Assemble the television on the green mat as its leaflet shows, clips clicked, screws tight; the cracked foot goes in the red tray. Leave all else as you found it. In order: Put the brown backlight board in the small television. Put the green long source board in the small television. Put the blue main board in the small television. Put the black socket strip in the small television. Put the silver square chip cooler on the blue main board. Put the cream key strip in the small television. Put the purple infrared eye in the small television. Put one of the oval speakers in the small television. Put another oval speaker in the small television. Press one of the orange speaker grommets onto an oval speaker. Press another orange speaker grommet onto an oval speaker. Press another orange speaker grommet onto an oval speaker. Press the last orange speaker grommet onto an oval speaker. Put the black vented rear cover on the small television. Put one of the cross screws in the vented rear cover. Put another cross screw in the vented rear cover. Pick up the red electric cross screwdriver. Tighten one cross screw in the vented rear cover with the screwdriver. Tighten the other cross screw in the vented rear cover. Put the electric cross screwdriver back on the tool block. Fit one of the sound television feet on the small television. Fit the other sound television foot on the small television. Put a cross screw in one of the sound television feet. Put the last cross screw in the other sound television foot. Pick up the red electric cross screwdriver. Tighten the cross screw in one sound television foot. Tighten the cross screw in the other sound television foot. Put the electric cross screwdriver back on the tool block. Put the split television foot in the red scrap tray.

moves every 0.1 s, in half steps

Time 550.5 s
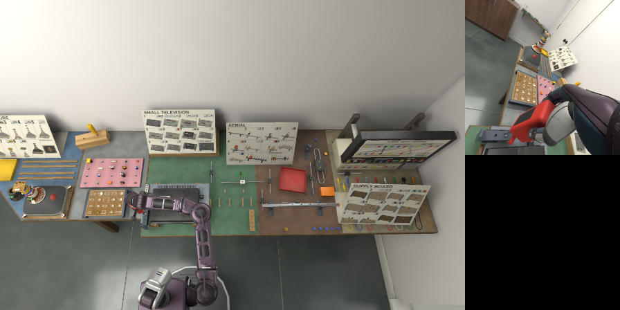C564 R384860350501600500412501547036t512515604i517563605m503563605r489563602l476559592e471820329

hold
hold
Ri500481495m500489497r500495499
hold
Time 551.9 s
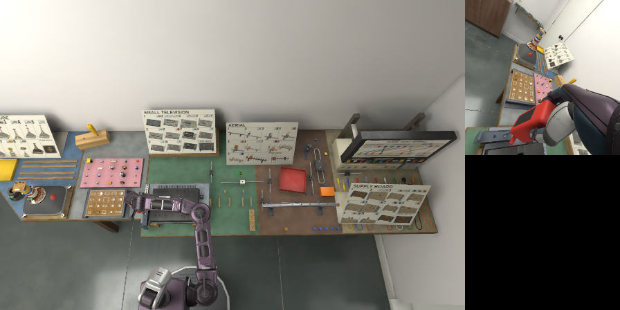C564 R384858350501600500415500553036t511515604i518563605m503564606r489564602l476559592e471818328

R499498497500512500500t504535487m500488496e496490498
R498498499500512500500
R499496497500510500500
R499496497500502500500
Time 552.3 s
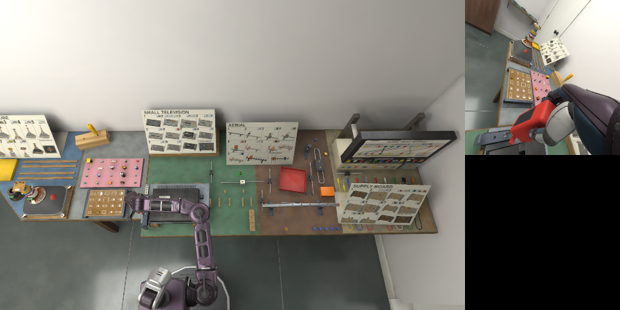C564 R384858350500600500420501560036t512515604i518563605m503564605r489564602l476559592e470817328

R499496497500494500500
R499498497500488500500
R499498497500486500500
hold
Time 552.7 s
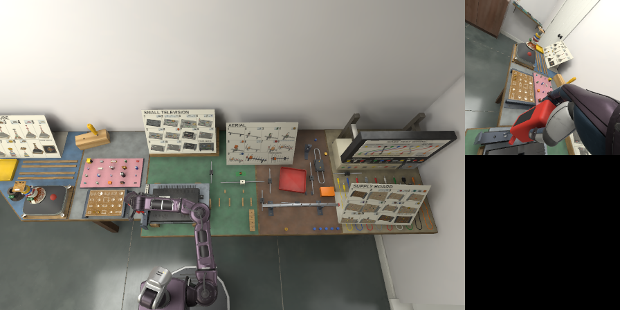C564 R384858350500600500415501553036t512515604i518563605m503564605r489564602l476559592e470817328

hold
Rt504535487
hold
hold
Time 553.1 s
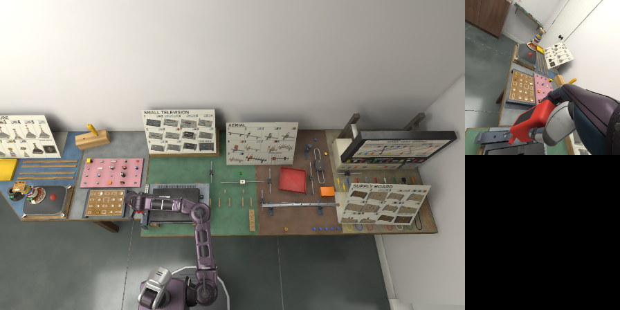C564 R384858350500600500415501553036t513515604i518563605m503563605r489564602l476559592e470818328

R499492497500504500500
R499486497500508500500
R499488497500510500500
R499494497501512498500
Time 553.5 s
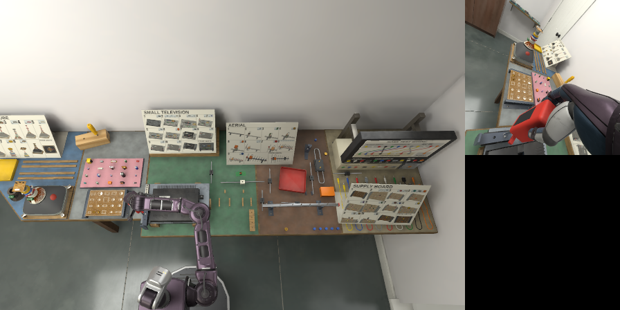C564 R384857350500600499418501557036t513515604i518563605m503563605r489564602l476559592e470816328

R499498497501512498500
R499496497502512501500
R499496497502512501500
R499496497500512500500
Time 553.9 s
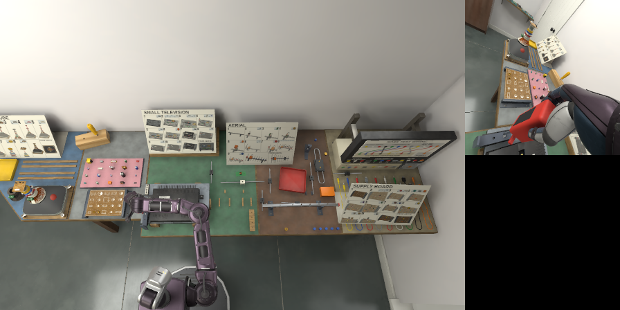C564 R384857350500600500422500563036t513515604i518563605m503563605r489564602l476559592e469815328

R499498497500502500500
R499498497500492500500
R501498498500486500500e504496500
R499496497500486500500
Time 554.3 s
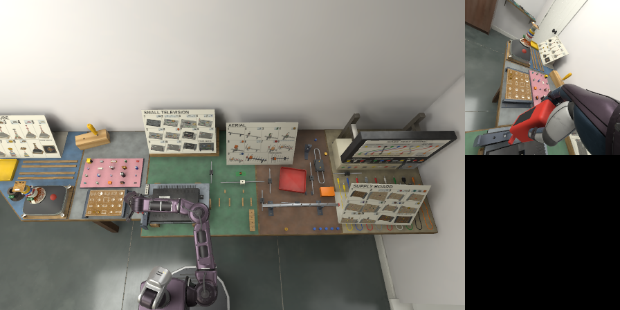C564 R384857350500600500421501561036t513515604i518563605m503563605r489564602l476559592e470815328

hold
R499496497
hold
hold
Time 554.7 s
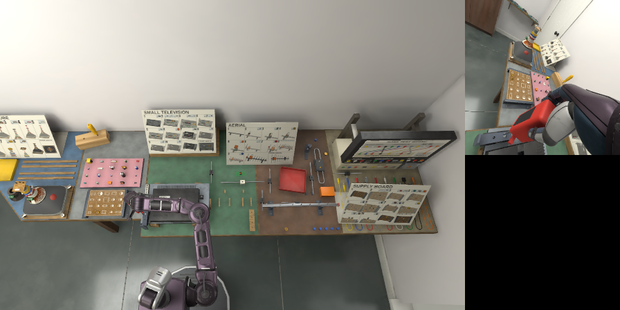C564 R384857350500600500419500558036t513515604i518563606m503563605r489563602l476559592e470815328

R502492496500494500500
R502488496500490500500
R499488497500488500500
R499494497500488500500
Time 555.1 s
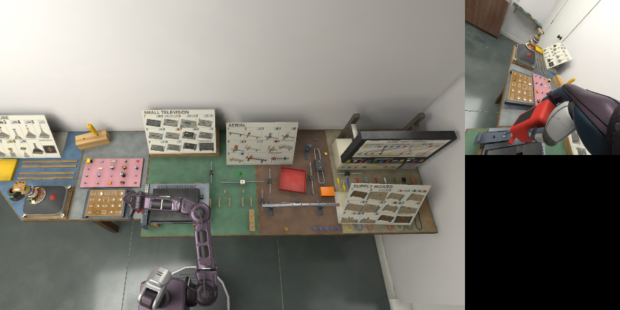C564 R384855350500600500415500553036t513515604i518563606m503563605r489563602l476559592e470815328

R499498497500488500500
R501498498500488500500
R501496498500490500500t502535487i499480494m501488496
R499496497500490500500
